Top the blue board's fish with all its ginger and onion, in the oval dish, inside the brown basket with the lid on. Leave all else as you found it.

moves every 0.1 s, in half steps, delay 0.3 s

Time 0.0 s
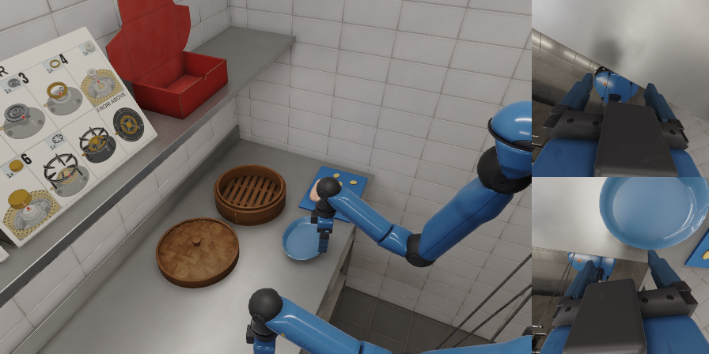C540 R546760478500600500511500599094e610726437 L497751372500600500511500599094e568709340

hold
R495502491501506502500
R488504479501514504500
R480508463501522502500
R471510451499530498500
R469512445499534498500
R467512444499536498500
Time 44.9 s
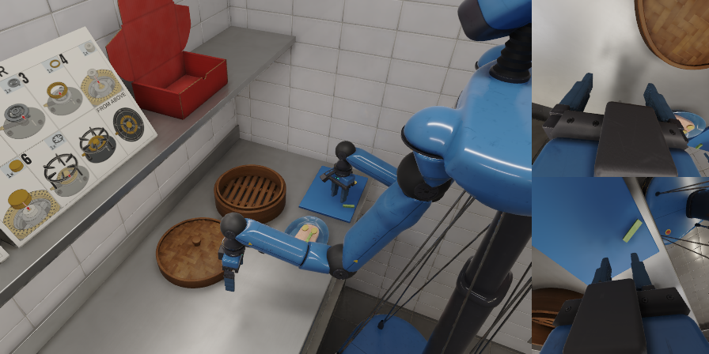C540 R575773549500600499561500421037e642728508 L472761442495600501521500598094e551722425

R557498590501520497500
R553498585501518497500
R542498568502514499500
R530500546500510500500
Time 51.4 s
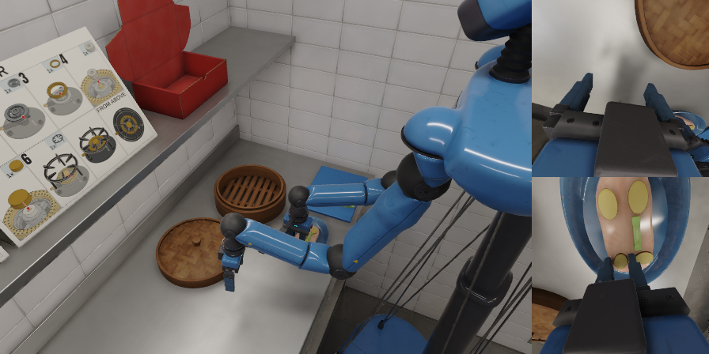C540 R526781493501600500589500455029e605713496 L472761442495600501521500598094e551722425

R519458516500482500500
R533482531500470500500
R537494536500464500500
R538498535499462498500
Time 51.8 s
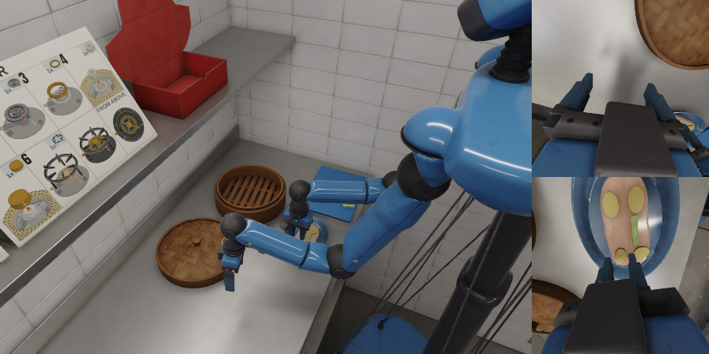C540 R529773495500600500593500464023e608715497 L472761442495600501521500598094e551722425

R538500535499464498500
R537500536500464500500
R537500536500464500500
R538498535500464500500
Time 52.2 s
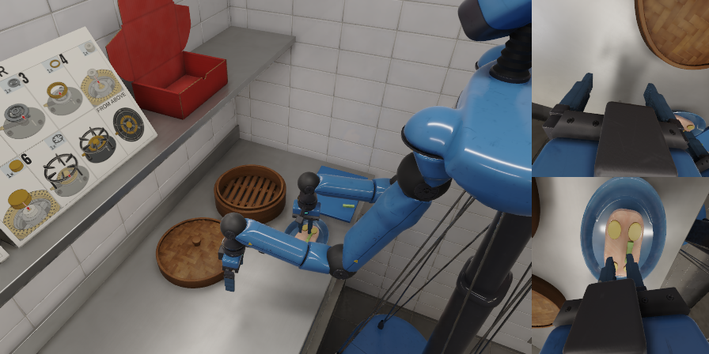C540 R536773502500600500599500488022e615719500 L472761442495600501521500598094e551722425

R538498535500462500500
R537500536500462500500
R537500536501464497500
R537498536501464497500
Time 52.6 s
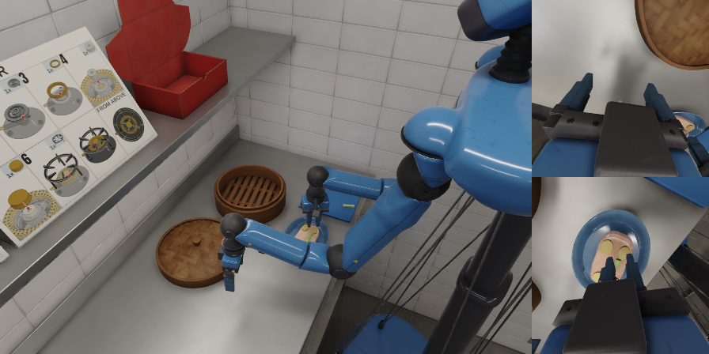C540 R544772510500600500599500516022e623723502 L472761442495600501521500598094e551722425

R538498533500464500500
R536498534500464500500
R538500535500462500500
R538498535500462500500
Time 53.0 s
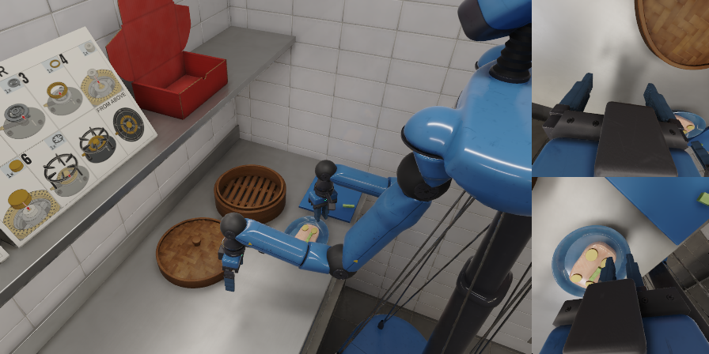C540 R552772518500600500590500543022e630725503 L472761442495600501521500598094e551722425

R537498536500464500500
R537500536500464500500
R537500536502464499500
R536498534502464499500
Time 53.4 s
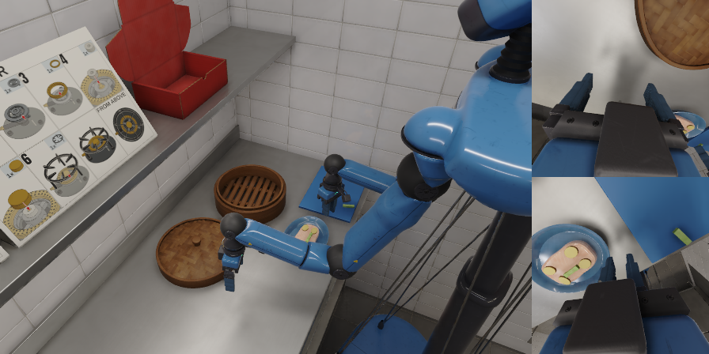C540 R562772526500600499572501569022e636727504 L472761442495600501521500598094e551722425

R536498534500462500500
R538498535499462498500
R538498535499464498500
R537498536500464500500
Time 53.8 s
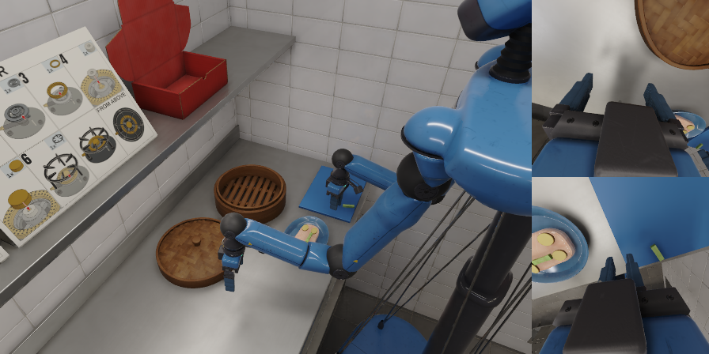C540 R568772533500600500552500585022e642728505 L472761442495600501521500598094e551722425

R536500534502464499500
R535500532502466499500
R526498524500474500500
R519498516500482500500
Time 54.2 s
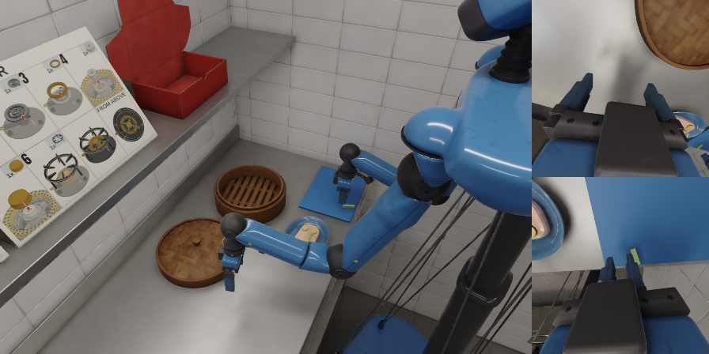C540 R577771541500600500527500596022e646729504 L472761442495600501521500598094e551722425

R510500509
hold
hold
hold
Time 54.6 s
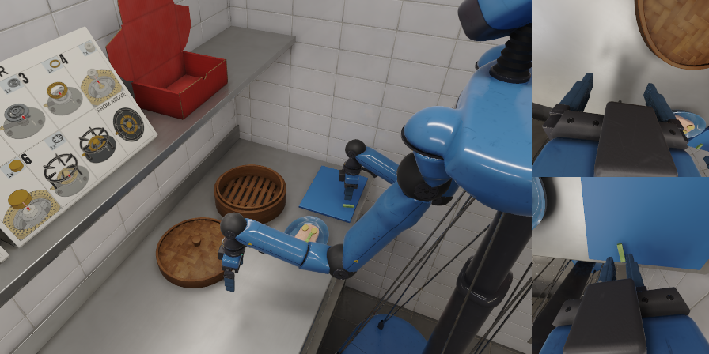C540 R581771545500600500512500599022e648729504 L472761442495600501521500598094e551722425

R508520497500498500500
R513540495
R511548496
R506546498
R502536499
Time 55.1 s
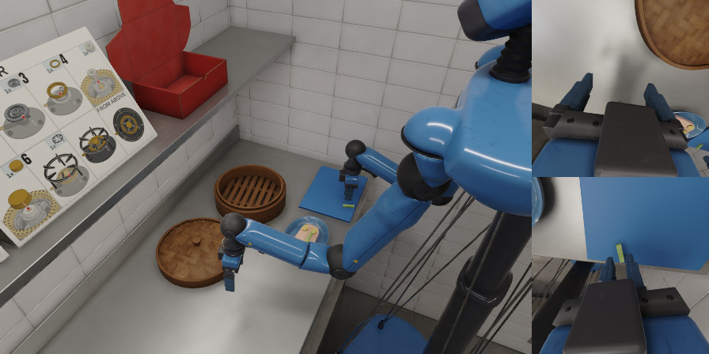C540 R582775545501600500512500599022e649729503 L472761442495600501521500598094e551722425

R500524500
R500512500
hold
hold
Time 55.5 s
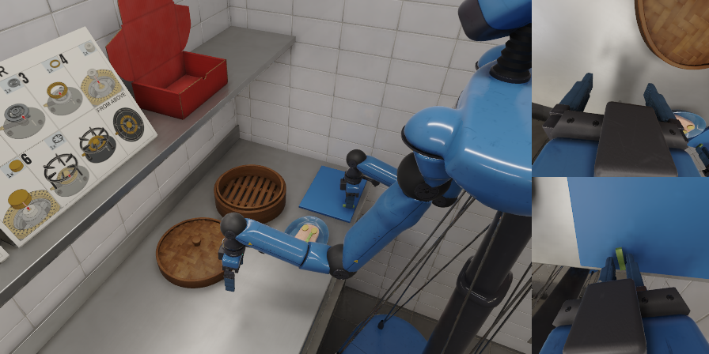C540 R583784544500600500512500599022e651729502 L472761442495600501521500598094e551722425

R502500499500500500497
hold
R500500500
R500500500500500500496
hold
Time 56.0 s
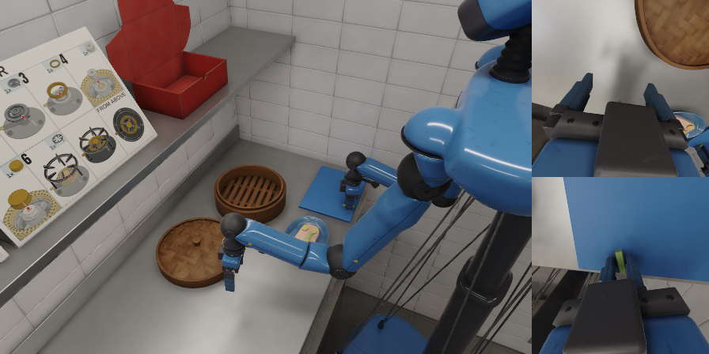C540 R583785544500600500512500599022e651729502 L472761442495600501521500598094e551722425

R500498500500500500497
hold
R500500500500500500497
R500500500
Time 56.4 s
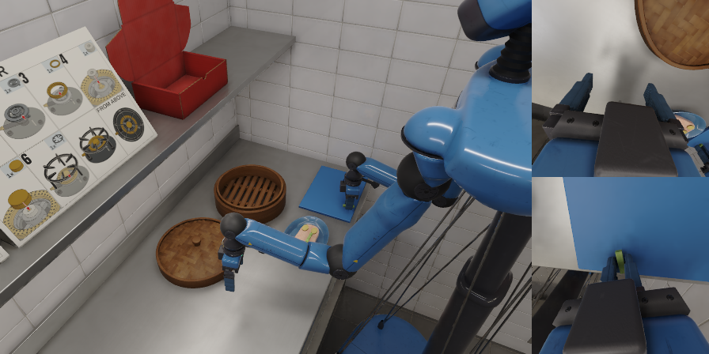C540 R583785544500600500512500599015e651729502 L472761442495600501521500598094e551722425

R500500500500500500497
hold
hold
hold
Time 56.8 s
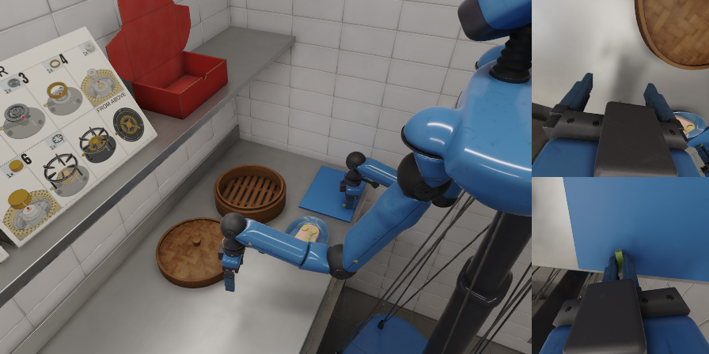C540 R583785544500600500512500599010e651729502 L472761442495600501521500598094e551722425

hold
R497470499500498500496
R491446493500494500500
R472458476500480500500
R454480462500468500500
R447492456500464500500
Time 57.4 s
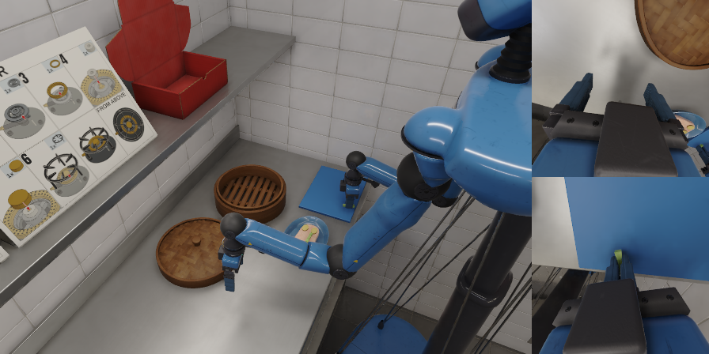C540 R583780544500600500510500599007e650729503 L472761442495600501521500598094e551722425

R445494454500462500500
R447494454500462500500
R447492456498464501500
R447494456498464501500
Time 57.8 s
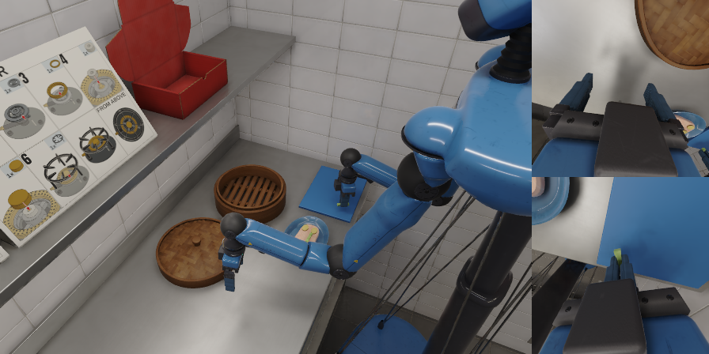C540 R573776536501600500487500599007e644728504 L472761442495600501521500598094e551722425

R447494454498462501500
R447496454500462500500
R445496454500464500500
R445496454498464501500
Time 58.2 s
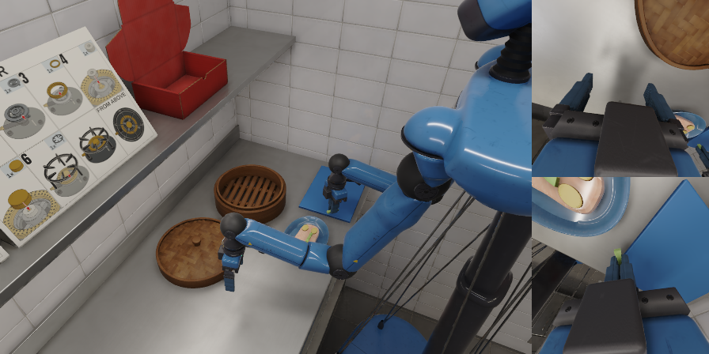C540 R561775526501600500459500591007e636727504 L472761442495600501521500598094e551722425

R447498456499462503500
R447498456501462502500
R447496456500464500500
R447496456498464501500
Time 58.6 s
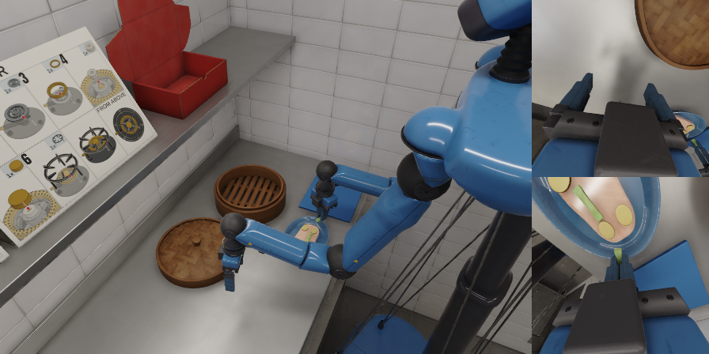C540 R549774515501600500435501576006e626724503 L472761442495600501521500598094e551722425

R451498459498466501500
R460498466500474500500
R475498477500482500500
R487498488499490503500
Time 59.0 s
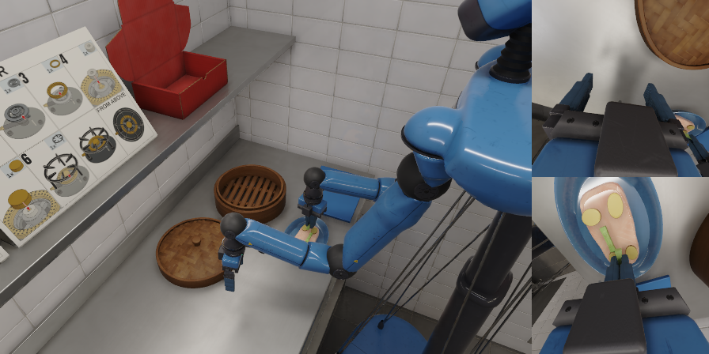C540 R536774505501600500415501552006e615719501 L472761442495600501521500598094e551722425

hold
hold
hold
hold
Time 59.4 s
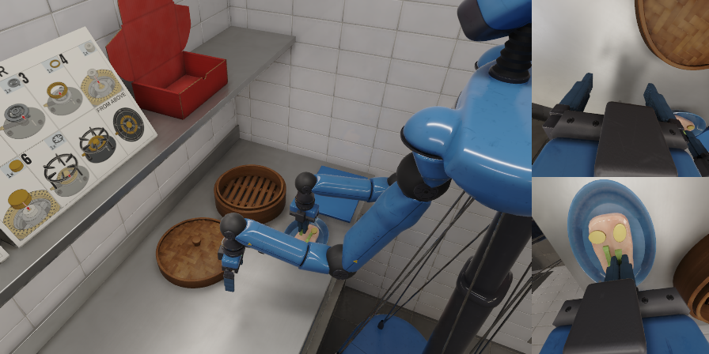C540 R532774501500600500410500544006e612717499 L472761442495600501521500598094e551722425

hold
R501518502
R503534501
R503534501
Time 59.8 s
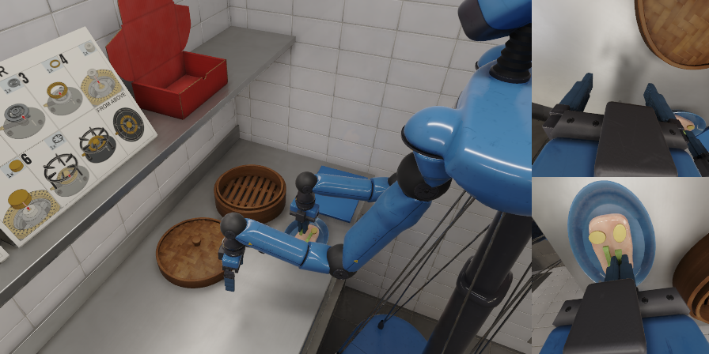C540 R532774501500600500410500545006e612718500 L472761442495600501521500598094e551722425

R501526502500500500511
R500514500
hold
hold
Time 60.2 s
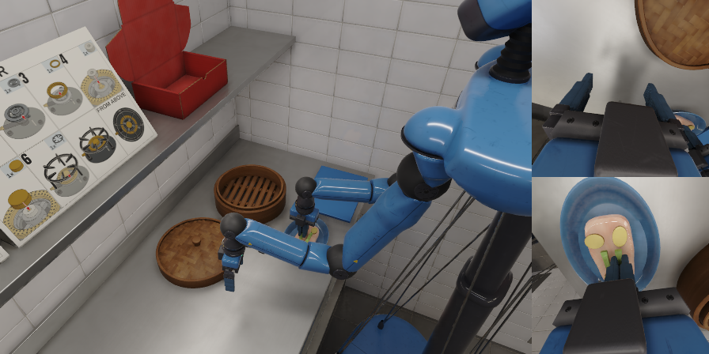C540 R532781502500600500410500545006e612718500 L472761442495600501521500598094e551722425

hold
hold
hold
hold
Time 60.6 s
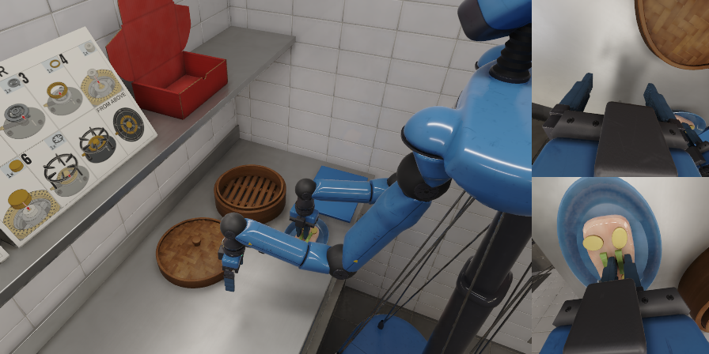C540 R532781502500600500410500545017e612718500 L472761442495600501521500598094e551722425

R501470502500502500500 L518502508499510503460
R505444507500506500500 L535504519500522504460
R514452527500518500500 L551506528502530506460
R526476546502530499500 L557506532502534506500
R530488553502536499500 L559506533500536506500
R529492555501538502500 L559506532498536507460
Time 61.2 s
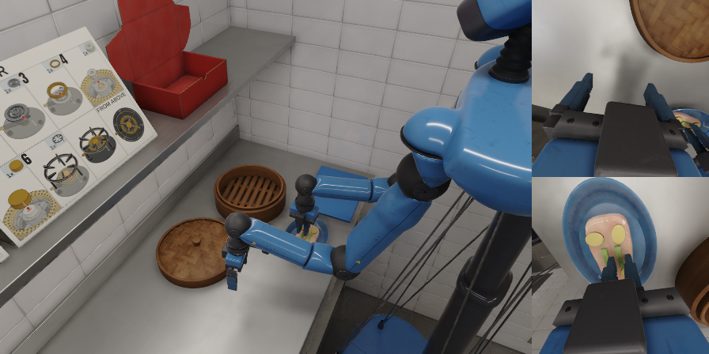C540 R533774503500600500412500548017e613718501 L477762445493600502531501595094e558725425

R529492555501540502500 L559508532498536507460
R528492553500538500500 L557508532500536506472
R528492552500538500500 L557508532500536506500
R528490552502538499500 L559508532498536507500
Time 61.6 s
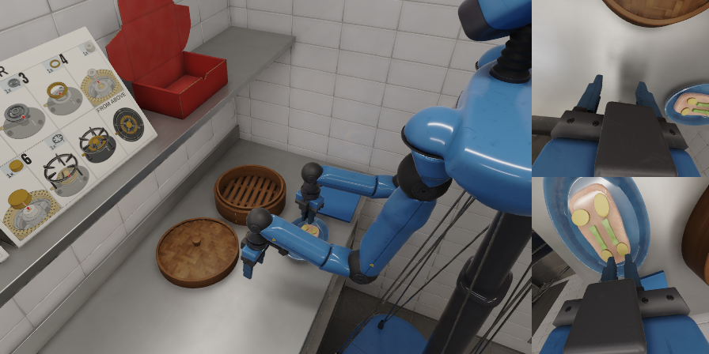C540 R540771516499600500432499573017e619721504 L492763453488599504559504581049e571728424

R530490553502538499500 L559508532498536507500
R528492553501538502500 L557506532498536507500
R528492553501538502500 L557506532496536508500
R528492553501538502500 L559508532496534508500
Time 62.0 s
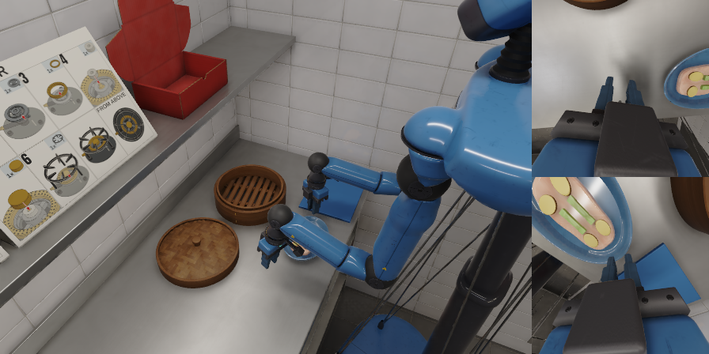C540 R545769526499600501453499588017e623722507 L503765459484599506576508564026e582729420

R528490553501538502500 L559508532496534508500
R528490553500538500500 L557508532496536508500
R528490553500538500500 L557508532496536508500
R528492553501536502500 L559508532496536508500
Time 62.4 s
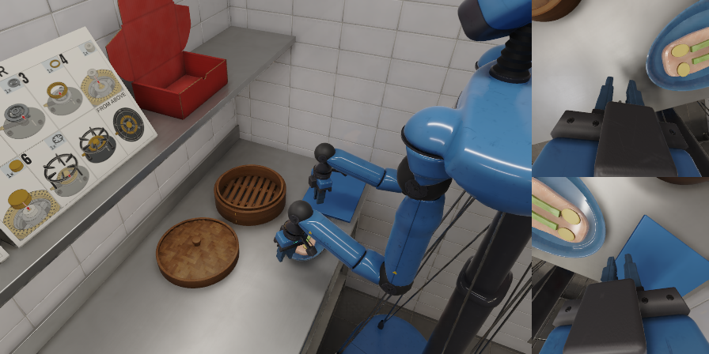C540 R552767538498600501480498598017e627723510 L516767466480598508590515541026e590729414

R528492553501536502500 L559506532497534510500
R528490553500538500500 L557506532495534510500
R528490553500538500500 L557508532495536508500
R526492554501538502500 L557508532495536508500
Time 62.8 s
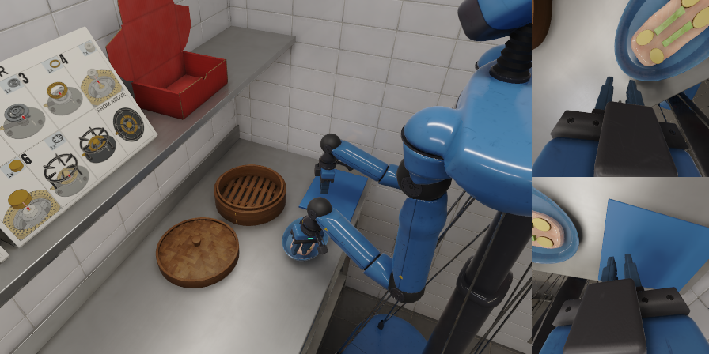C540 R558765550497600502509498600017e629724514 L529768474477597511597522514026e594728407

R526492554501538502500 L559508532493534509500
R528490552501538502500 L559506532493534509500
R528490552501538502500 L556506530493534509500
R527492550501534502500 L552506530495532508500
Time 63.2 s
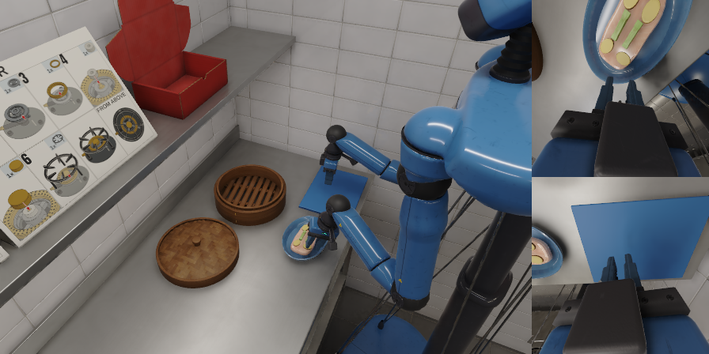C540 R564763562497600502538499593017e630723518 L541770481472595513595530487026e592728402

R521494539500528500500 L541504525496524508500
R514496527500520500500 L529504515496516506500
R507496514 L515502507
R501498504500502500500
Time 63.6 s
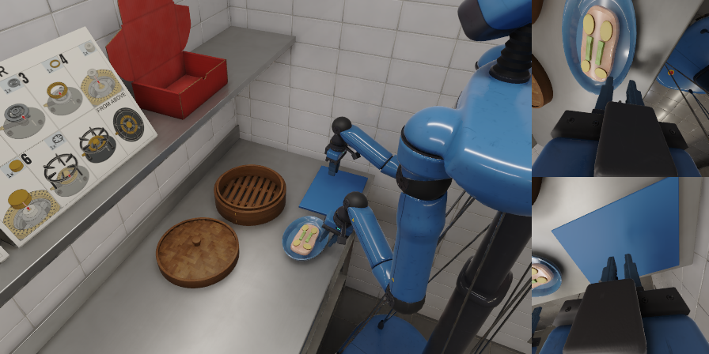C540 R570761574496600503562500579017e631722522 L553771487469594516586535463026e589728401

hold
hold
L494520507
L486542514
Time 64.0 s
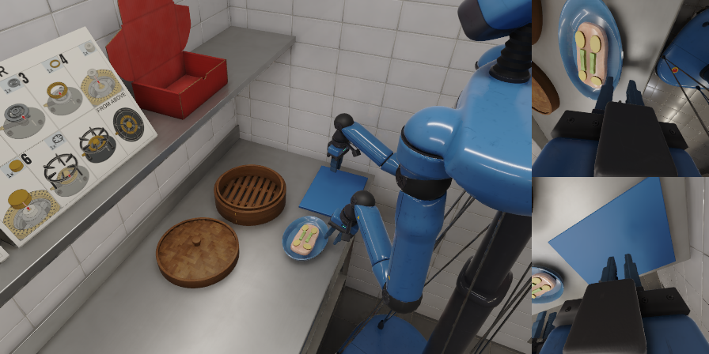C540 R571761576496600503567500575017e631722522 L556772489468593516584536458026e588728402

L481548513
L484544508
L488536507
L491526503
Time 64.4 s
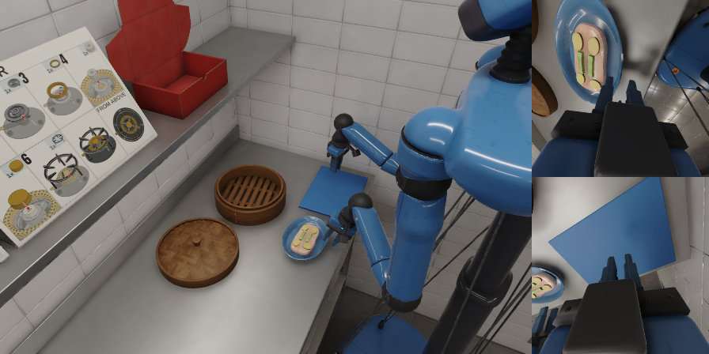C540 R571761576496600503566500575017e631722522 L554778491468593515584536458026e588728404

L496512501
hold
hold
L500500500500500500474
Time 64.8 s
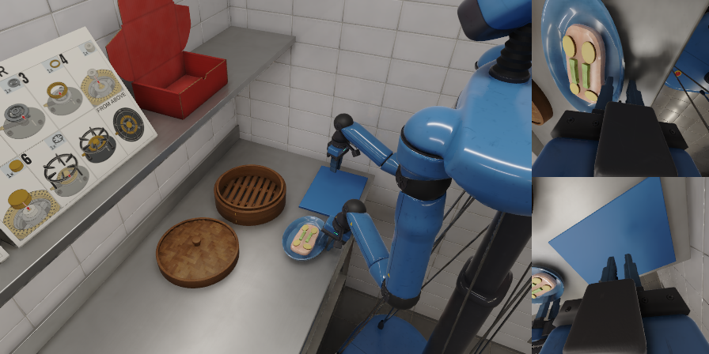C540 R571761576497600503566500575017e631722522 L552785492468593516584536459026e588729405

hold
hold
hold
hold
hold
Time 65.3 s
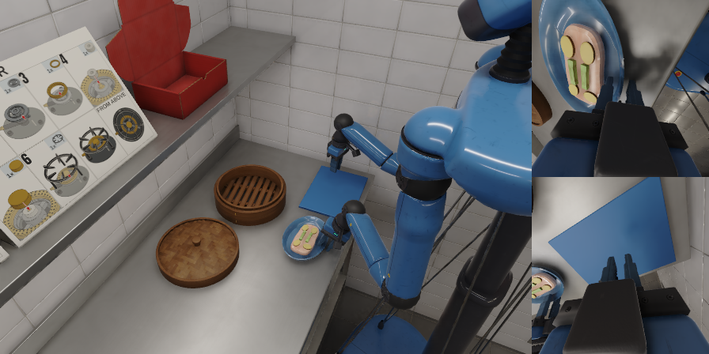C540 R571761576497600503566500575017e631722522 L552785492468593516584536459012e588729405

L502496499
L502488499
L500476500
L498470501
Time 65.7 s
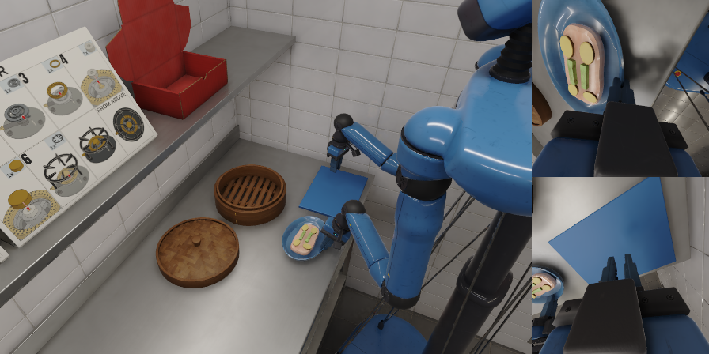C540 R571761576497600503566500575017e631722522 L552785492468594515584535459005e588729405

L500472500
L500480500
hold
hold
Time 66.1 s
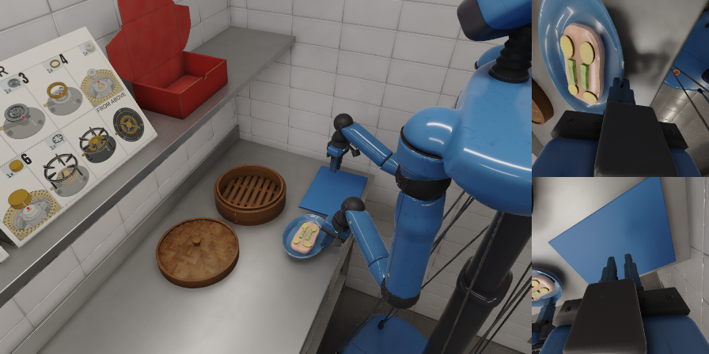C540 R571761576497600503566500575017e631722522 L552781492469594515584534458005e588729405

hold
L488478513504500505500
L476460528
L462442542
L453432552
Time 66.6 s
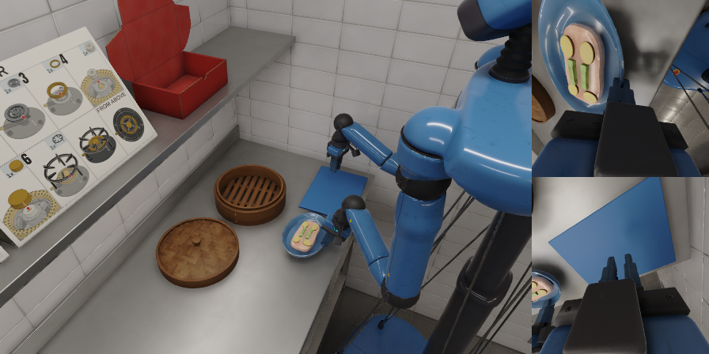C540 R571761576497600503566500575017e631722522 L551780492469594515584534458005e588729406

L446430561
L441438565501502504500
L436450569
L433466572502502506500
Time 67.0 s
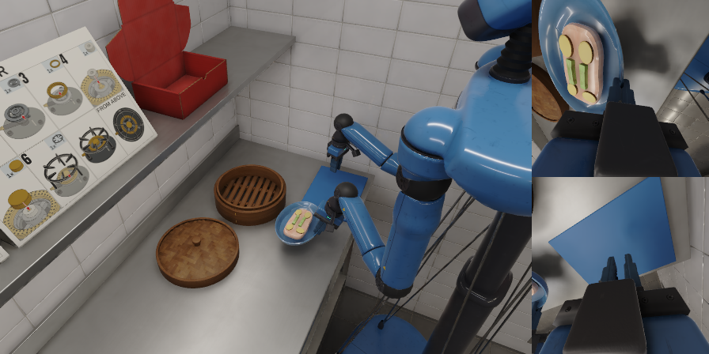C540 R571761576497600503566500575017e631722522 L542767502469594516584535459005e584729421

L430480575502502506500
L430490577
L429494580504502505500
L429494580
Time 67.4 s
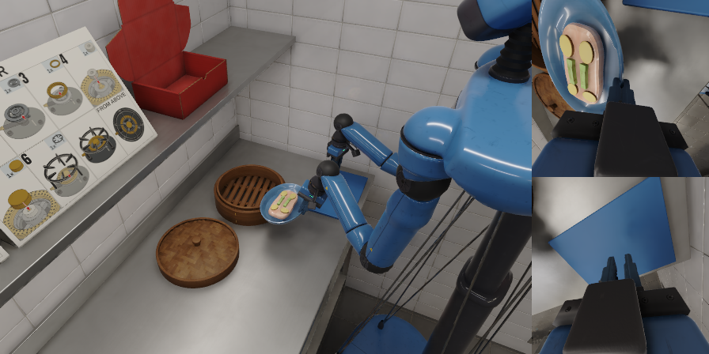C540 R571761576497600503566500575017e631722522 L528759518469594516583535457005e575726440

L430494577
L433494574504502505500
L441494565
L450494555
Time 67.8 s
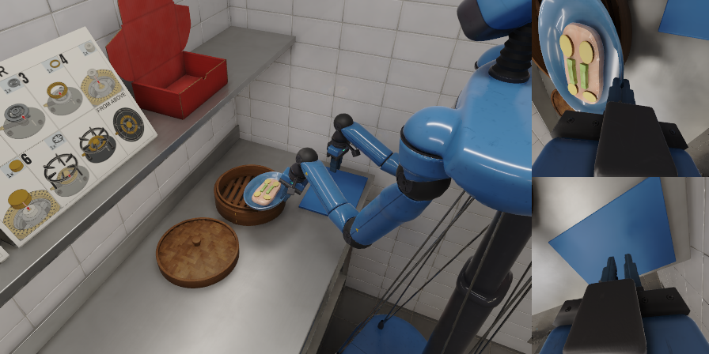C540 R571761576497600503566500575017e631722522 L510759537469594516583535456005e564718458

L464496541
L478496527
L490494512501502504500
hold
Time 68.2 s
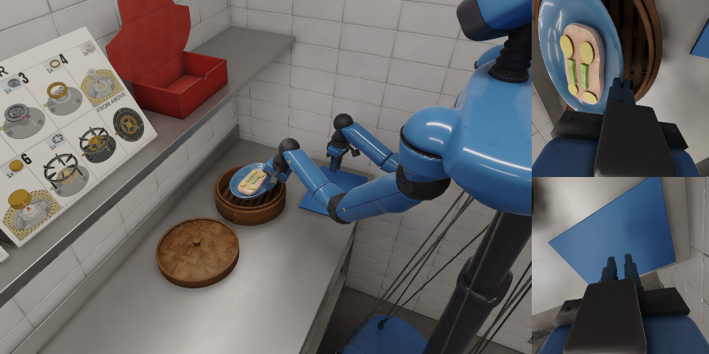C540 R571761576497600503566500575017e631722522 L499759548469594516582535455005e556707470

L502494499
hold
hold
L502496499504500505500
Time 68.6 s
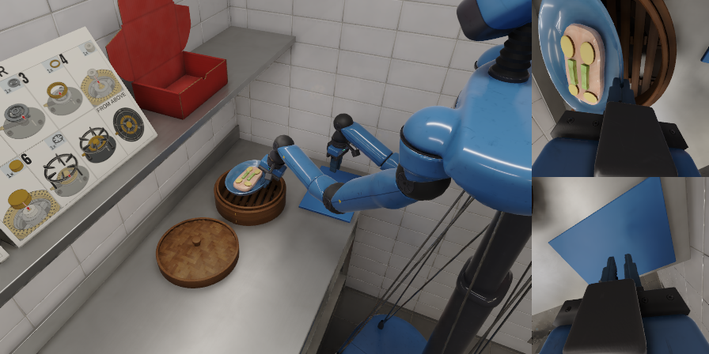C540 R571761576497600503566500575017e631722522 L496759551469594516582535455005e554705472

L502504499
L502520499
L502532499
L502538499
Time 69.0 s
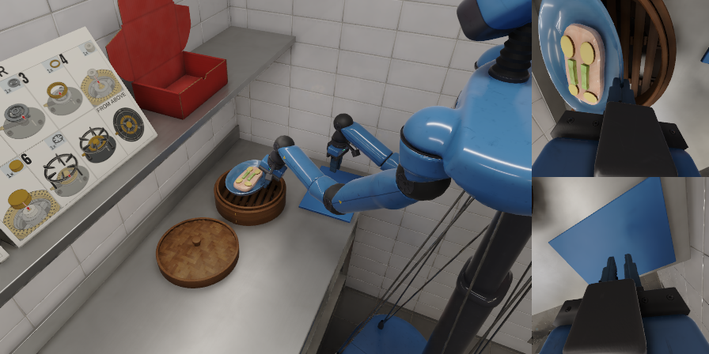C540 R571761576497600503566500575017e631722522 L497760551469593517582536455005e555706471

L502538499
L502536499
L502532499
L502526499
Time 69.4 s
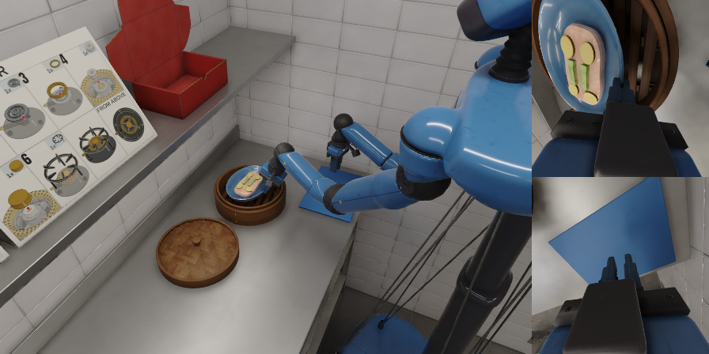C540 R571761576497600503566500575017e631722522 L497771551469593517582536455005e555706472

L500518500
L500514500
L500512500500500500517
hold
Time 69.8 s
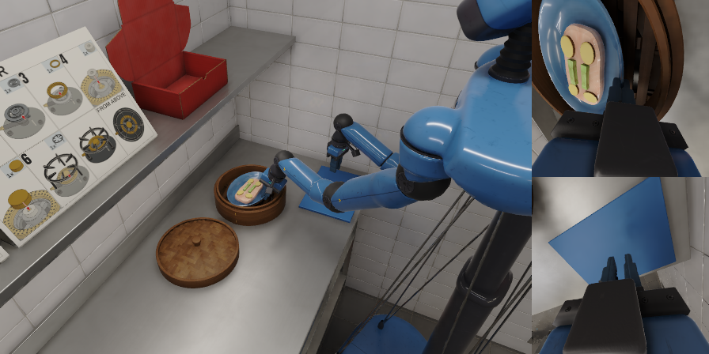C540 R571761576497600503566500575017e631722522 L497777551469593517582536455005e554704473

hold
hold
hold
hold
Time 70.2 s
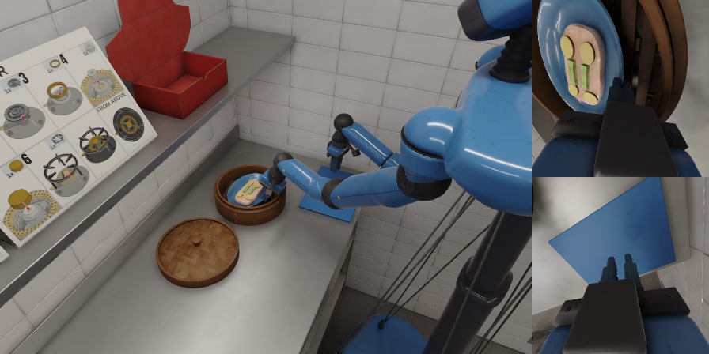C540 R571761576496600503566500575017e631722522 L497778551469594517582535455009e553703474

hold
hold
L507478495
L514454493
L512432493
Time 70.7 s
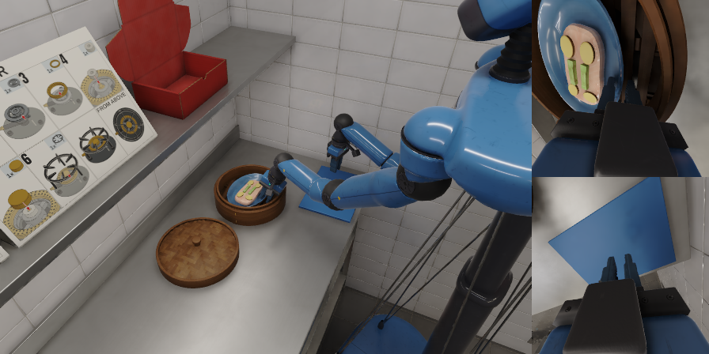C540 R571761576497600503566500575017e631722522 L497778551469593517582536455022e554703474

L504420492500498500533
L487430481504490499500
L468450465507482495500
L451474448510476492500
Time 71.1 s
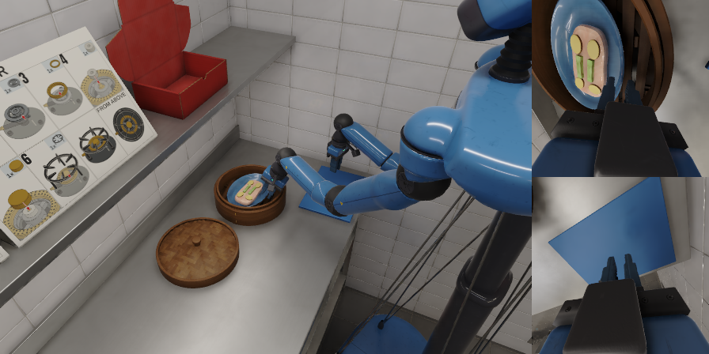C540 R571761576497600503566500575017e631722522 L499765550468593518582536456022e556708470

L441490439514470493500
L437498434514468493500
L437498434514468493500
L439500433514468491500
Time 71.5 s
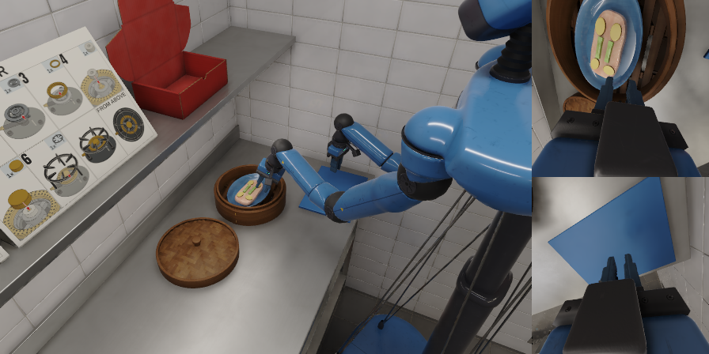C540 R571761576496600503566500575017e631722522 L491758541469593519589535470041e553711463

L440500435514468491500
L440502435514468491500
L440504435514468491500
L437506434514468491500
